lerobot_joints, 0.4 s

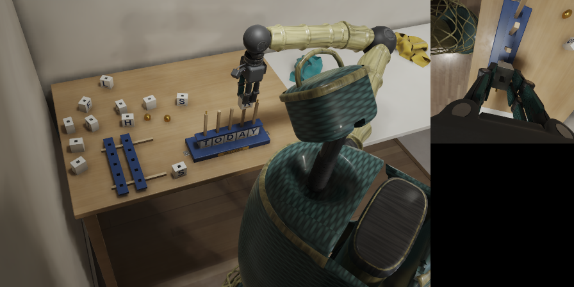R joints 146 77 57 137 -66 -97 -1, 450 -340 240, 1 1 -100, 85 -53 0, 31. Torso joints 588. Base. Camera -58 623 1178, 36 -56 -75, -80 -60 6
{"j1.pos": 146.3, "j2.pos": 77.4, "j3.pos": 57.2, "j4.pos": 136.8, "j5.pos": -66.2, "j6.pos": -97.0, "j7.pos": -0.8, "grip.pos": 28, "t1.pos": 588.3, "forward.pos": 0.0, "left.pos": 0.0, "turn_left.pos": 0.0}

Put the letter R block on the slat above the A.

{"j1.pos": 146.0, "j2.pos": 77.7, "j3.pos": 56.9, "j4.pos": 137.1, "j5.pos": -66.8, "j6.pos": -96.7, "j7.pos": -0.8, "grip.pos": 19, "t1.pos": 588.2, "forward.pos": 0.0, "left.pos": 0.0, "turn_left.pos": 0.0}
